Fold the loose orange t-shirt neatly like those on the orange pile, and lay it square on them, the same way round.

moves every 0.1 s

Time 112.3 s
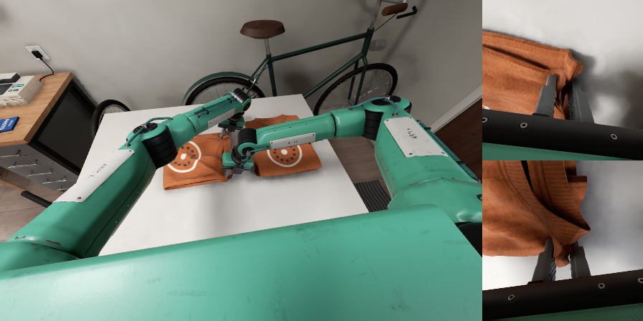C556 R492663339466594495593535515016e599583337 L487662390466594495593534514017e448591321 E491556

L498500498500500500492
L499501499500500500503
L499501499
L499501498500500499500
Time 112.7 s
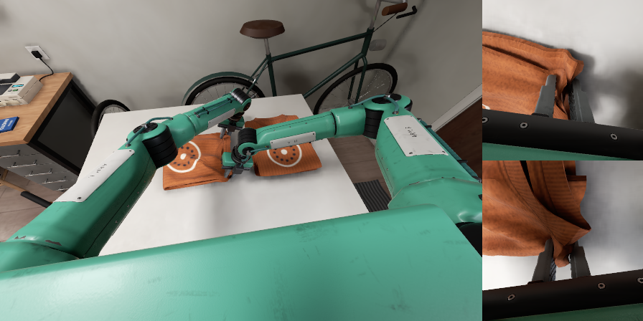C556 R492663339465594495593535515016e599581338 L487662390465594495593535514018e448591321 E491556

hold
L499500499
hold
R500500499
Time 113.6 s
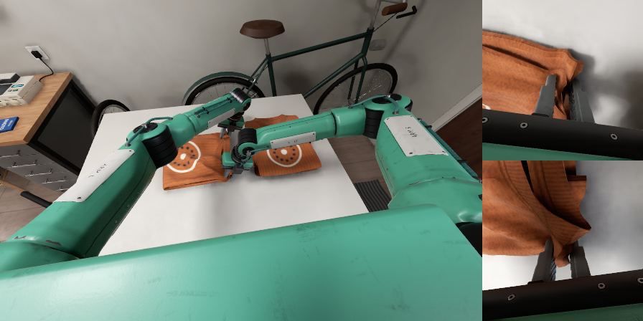C556 R491662339465594495592535515016e599581337 L487662390465594495593535514018e448591321 E491556

R500500499500500500492 L499500498500500499491
R500501499500500500492 L499500498500500499491
hold
R500501499500500499497 L500501499500500500497
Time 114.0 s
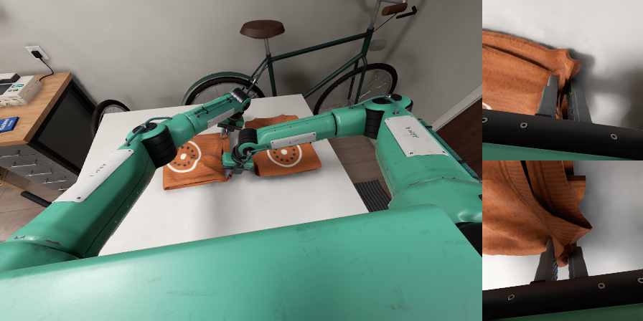C556 R492663339465593495592536515013e599582337 L487662390466594495593535514013e448591322 E491556

R500501499500500499494 L500501499500500500494
R499501499500500499493 L500501499501500499493
L500501499501500499494
R500501499500500500494 L500502498500500499494
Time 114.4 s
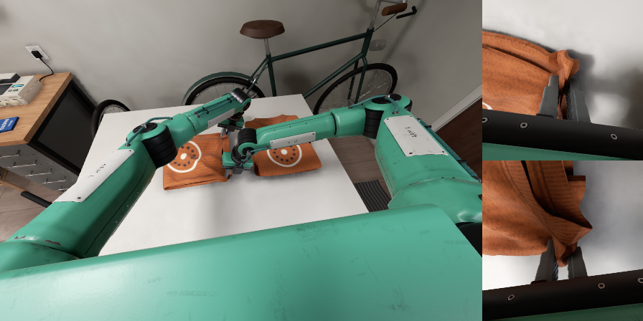C556 R492663339465594495592535515011e599582338 L487662391465594495592535515011e448591322 E491556

R500501499500500500494 L500502498500500499495
R500501499500500499494
hold
hold
hold
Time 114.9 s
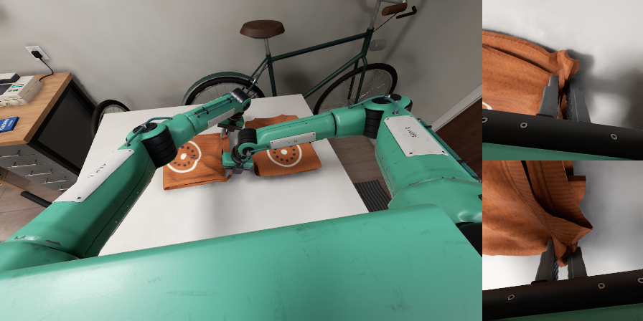C556 R491662339465594495592535515011e599582338 L487662390465594495592535515011e448591322 E491556

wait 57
R500497499 L500497499
R499492499500500499500 L499493498500500498500
R498488499500500498500 L498489498
R498486498500500497500 L497485499500500498500
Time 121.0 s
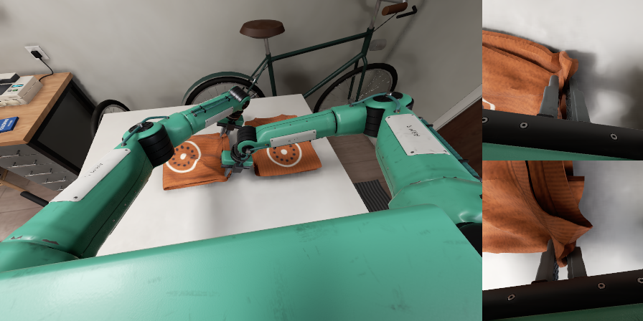C556 R491660339466594495593534515011e598580338 L486659390467594495593534515010e445590322 E491556

R498483498 L498482498501501497500
R498482498501500498500 L498482498
R498481499501500497500 L497481498500500498500
R497480498500500497500 L497480498500500498500
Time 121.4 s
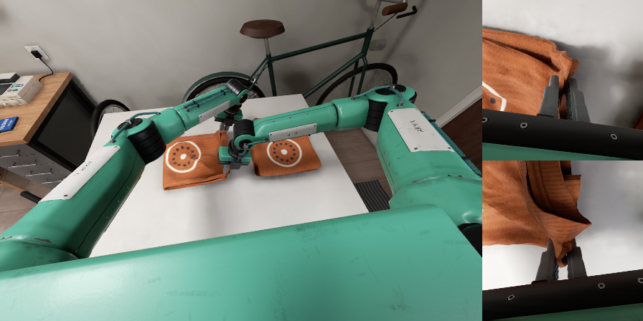C556 R491652339470595496594530515011e597576339 L486652390470595496594531514010e440588323 E491556

R497479498500500498500e494487504 L497480499500500497500
R497480498500500497500e495487504 L497480499500500497500
R497481499e493486504 L497481498500500498500
R497482499500500498500e495489503 L497482498501500498500
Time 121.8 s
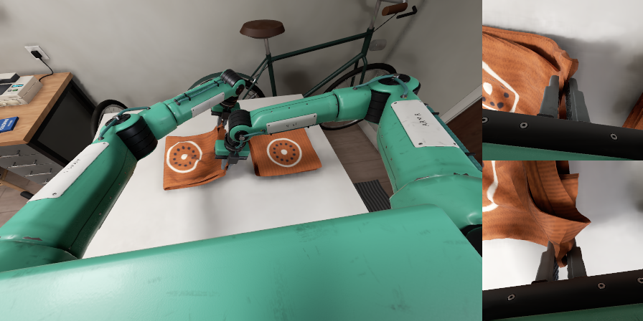C556 R490644339473596496595527515011e595569341 L485644390473596496595527514010e435585323 E491556

R498483499500500498500e494489503 L498483498501500498500
R499485498501500498500e495492502 L498484498500500498500
R499487498501500498500 L498487498
R498489499500500498500 L498489499500500499500
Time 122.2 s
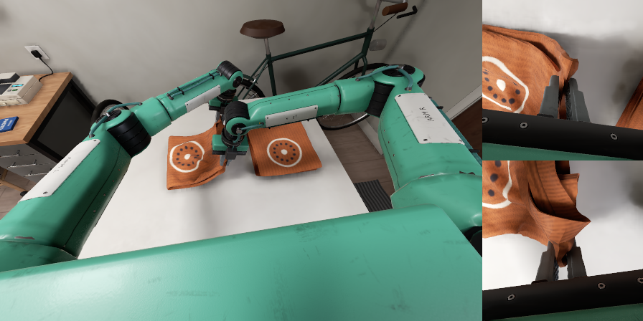C556 R489637338476597497596525515010e594565342 L484637389476597497596525514010e432583323 E491556

R499493499 L499494499
hold
hold
hold
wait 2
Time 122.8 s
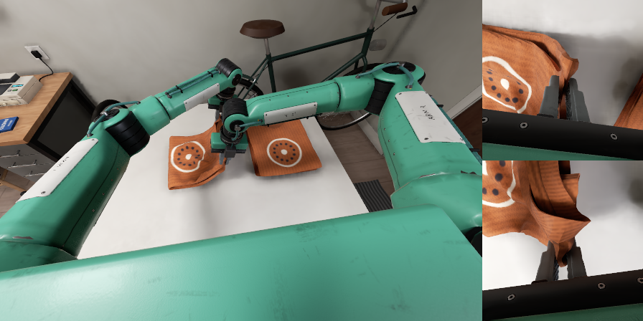C556 R489636339477597496596524515010e593564342 L484636390476597497596524515010e431582324 E491556

R498494498 L498493498500500499500
R497489498501500499500 L496488498500500498500
R496485498501500498500 L495484498501500498500
R495483498500500498500 L495484498501500498500
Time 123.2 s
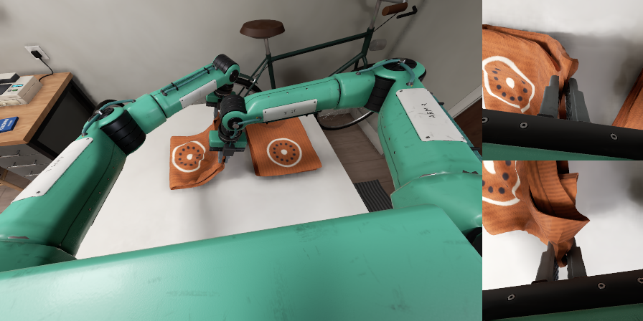C556 R488632338478597497596522515010e591562343 L482632389478598497596522515010e429581323 E491556

R495482499500500498500 L495482498500500498500
R495481499500500498500 L495481498500500498500
R495480498501500498500 L496480498500500498500
R495478498501500497500 L495478498500500498500e493487501
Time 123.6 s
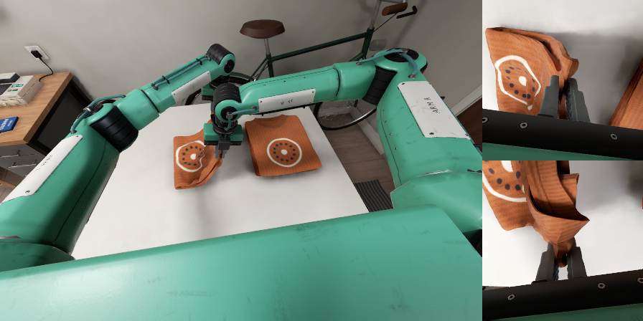C556 R486624338481598497597520515010e589557343 L481624389481598497597519515010e425578323 E491556

R495477498500500497500 L495476498501500497500e490484501
R495477498500500497500 L495476498501500497500e490481501
R495477498501500497500 L495476498500500497500e492482501
R496476499501500497500 L495476498500500497500e492480501
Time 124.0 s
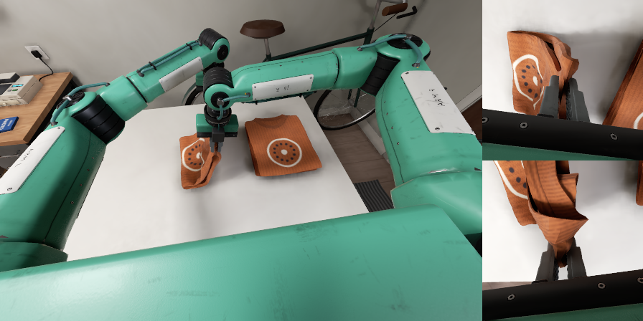C556 R484614338485599498598515515010e584551344 L478614389485599498598515515010e420570324 E491556

R497476498500500497500 L496476498500500497500e491480499
R497476498500500497500 L496475498501500497500e493482500
R497476498501500497500 L497475498501500497500
R497476499501500497500 L498476498500501497500e497484500
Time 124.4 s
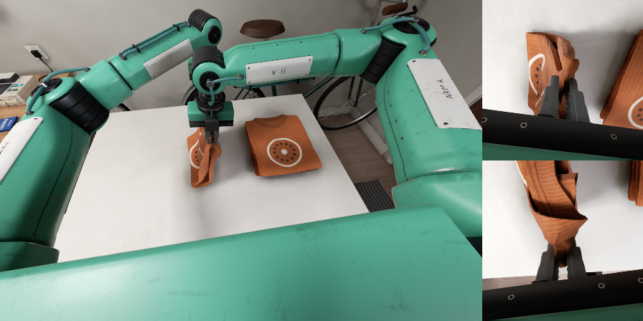C556 R483604337489599498598511515010e581544344 L477604388489599499598511515010e416562324 E491556

R498477499501500497500 L498476498500501497500e496480500
R498477499e494484498 L498477499501500497500e497484500
R499478498500500498500 L499478498501500497500e499490500
R499479499500500497500 L499478498500500498500
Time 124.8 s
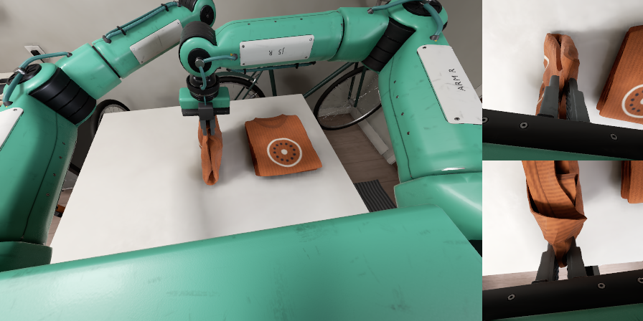C556 R482594337493600499599507515010e579537343 L476594388493600500599507515010e414555323 E491556

R499480499 L499480498500500498500
R499481499501500498500 L499480499500500497500e499485499
R499482499501500498500 L499482499e499481498
R499483498500500498500 L499482498501500498500e498486498
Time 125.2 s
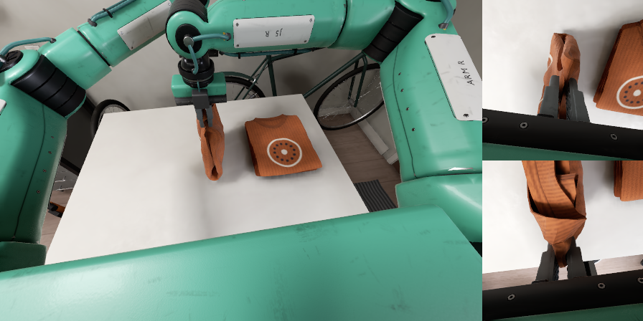C556 R481586337496600500599504515010e576532342 L476586388496600499599504515010e413549322 E491556

R500485498500500498500 L500485498501500498500
R500485499501500498500 L500485499501500498500
R500487499 L500487499
R500488499500500498500 L500488499500500499500
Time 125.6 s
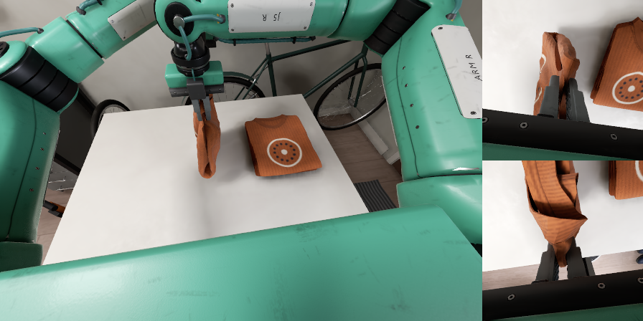C556 R481580337499600500599501515010e575528341 L475580388499600500599501515010e412546322 E491556

R500489499 L501489499500500498500
R501491499 L500491498
R501495499 L500494498
hold
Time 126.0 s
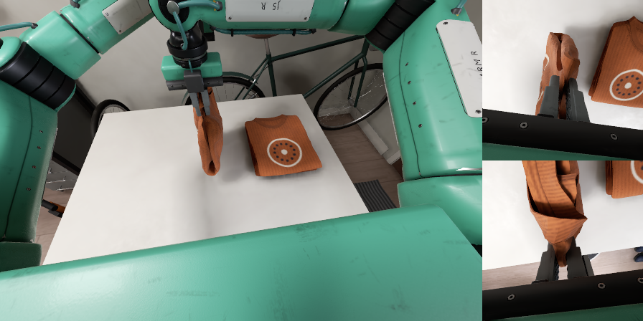C556 R481577337500600500599500515010e574527341 L475577388500600500599500515010e412545322 E491556

hold
L500499499
R500499498
hold
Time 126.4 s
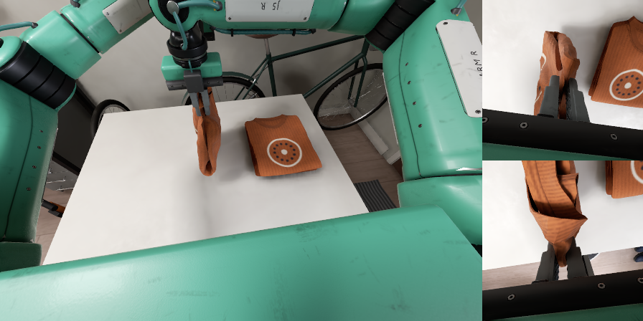C556 R481577337500600500599500515010e574527341 L475577388500600500599500515010e412545322 E491556

hold
hold
hold
hold
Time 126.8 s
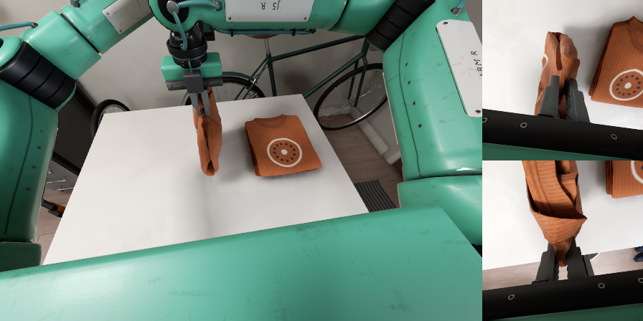C556 R481577337500600500599500515010e574527341 L475577388500600500599500515010e412545322 E491556

hold
hold
hold
hold
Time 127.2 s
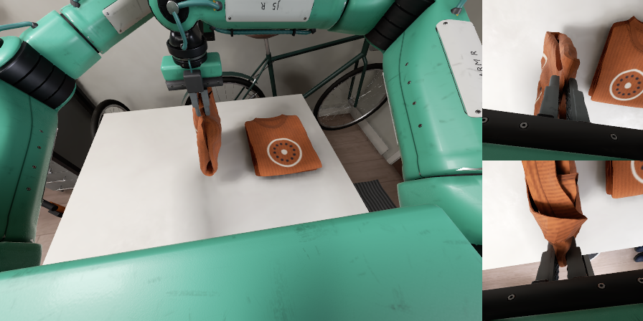C556 R481577337500600500599500515010e574527341 L475577388500600500599500515010e412545322 E491556

hold
B500499500
B501491500
R501499499 B502477500
B503463501
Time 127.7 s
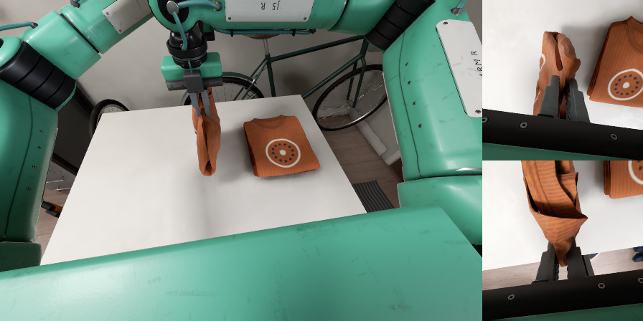C556 R482577337501600500599499515010e576527341 L476577388501600500599499515010e415545322 E491556

B504452501
B505445500
B505442500
B505445501
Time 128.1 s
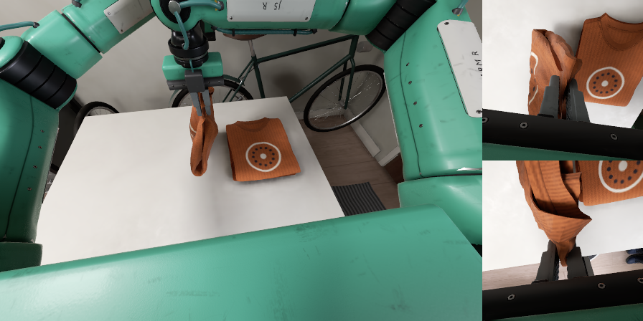C556 R481577337500600500599500515010e574527341 L476577388500600500599500515010e412545322 E491556

R497499498501500499500 B504451501
B503461500
B502475500
B501490500
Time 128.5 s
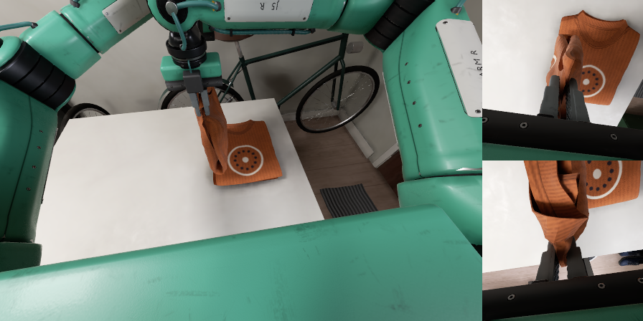C556 R481577337500600500599500515010e571526340 L475577388500600500599500515010e410545321 E491556

hold
hold
hold
hold
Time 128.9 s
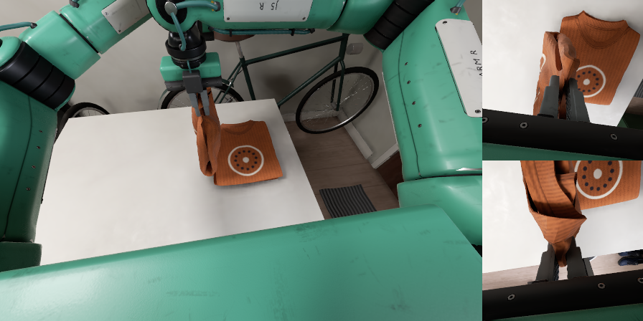C556 R481577337501600500599499515010e575526341 L476577388501600500599499515010e413545322 E491556

hold
hold
hold
R499499498
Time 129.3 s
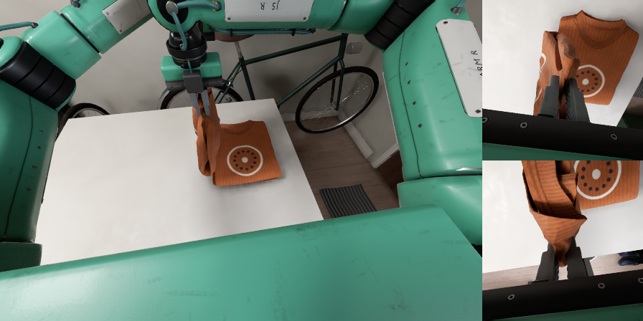C556 R481577337500600500599500515010e574526341 L475577388500600500599500515010e412545322 E491556

hold
hold
hold
hold
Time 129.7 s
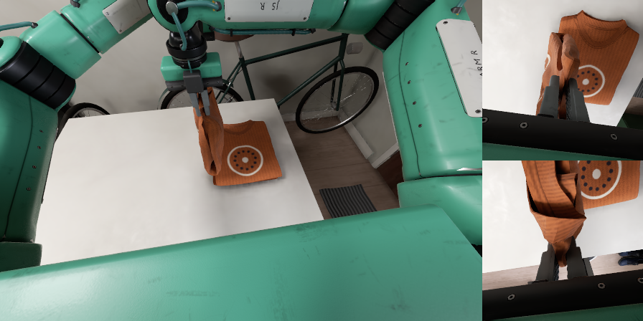C556 R481577337500600500599500515010e574526341 L475577388500600500599500515010e412545322 E491556

R500499499
hold
hold
hold
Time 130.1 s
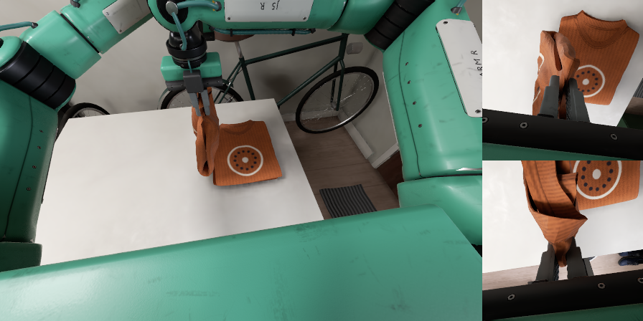C556 R481577337500600500599500515010e574526341 L475577388500600500599500515010e412545322 E491556

hold
hold
hold
hold
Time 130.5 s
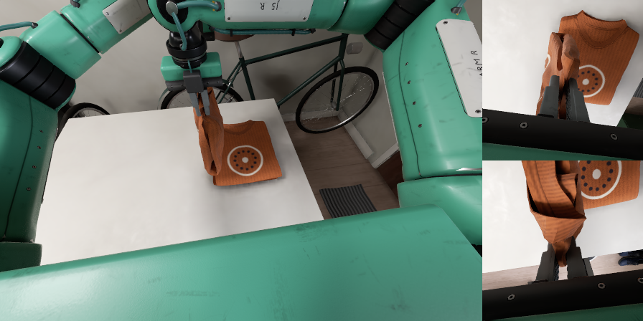C556 R481577337500600500599500515010e574526341 L475577388500600500599500515010e412545322 E491556

hold
hold
hold
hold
